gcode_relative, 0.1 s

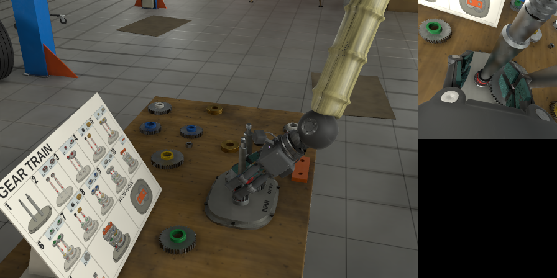R 775 -48 77, 69 -20 -70, -28 -96 -1, 66. Base. Camera 885 859 688, -3 -88 -48, -100 3 1

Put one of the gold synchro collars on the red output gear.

G91 G1 X-9.2 Y2.6 Z9.4
